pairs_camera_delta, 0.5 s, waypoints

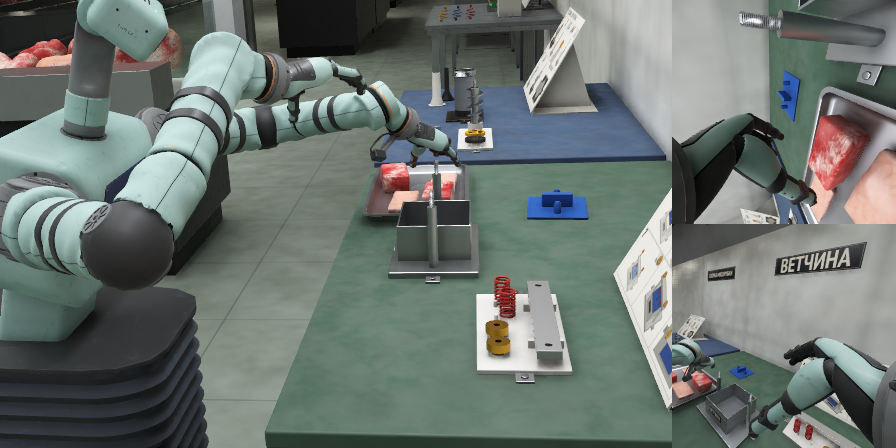R -15 -172 1246, 25 40 88, 89 -45 -5, 81, tips 13 -10 103, 18 89 104, 3 90 105. L 198 -122 1781, 16 49 86, -98 1 18, 52, tips 13 5 104, 13 -83 105, 5 -37 63. Base. Camera 558, -6 -95 -31

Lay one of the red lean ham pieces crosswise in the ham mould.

R: position x=+0 y=+0 z=+0 | L: position x=+1 y=+20 z=+7 rotation rx=+0.0 ry=+0.1 rz=+0.0 grip=-18 thumb thumb_x=+0 thumb_y=-6 thumb_z=+1 index index_x=+0 index_y=+7 index_z=+1 middle middle_x=+0 middle_y=+0 middle_z=+0
